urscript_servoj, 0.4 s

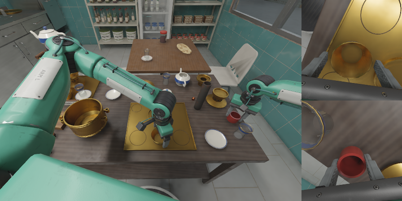R joints 100 48 -115 96 -85 72 -114, 615 -304 758, 1 0 -100, 35 94 0, 52. L joints 98 25 -109 125 86 -73 44, 407 51 766, 0 0 -100, 82 58 0, 98. Torso joints 481. Base. Head 15 46. Camera 134 20 1273, 67 18 -72, 26 -96 0
servoj([1.7497, 0.8444, -2.0115, 1.6713, -1.4905, 1.2514, -1.9979]) # right
rq_move(135) # right
servoj([1.7122, 0.4388, -1.9103, 2.1810, 1.5072, -1.2718, 0.7764]) # left
rq_move(28) # left
set_torso([0.481])
set_base([0.000, 0.000, 0.0000])
set_head([0.2665, 0.8004])

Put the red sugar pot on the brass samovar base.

servoj([1.8281, 0.8273, -1.9633, 1.7575, -1.4452, 1.3392, -1.9552]) # right
rq_move(163) # right
servoj([1.8393, 0.5533, -1.8281, 2.2645, 1.6694, -1.3419, 0.8096]) # left
rq_move(37) # left
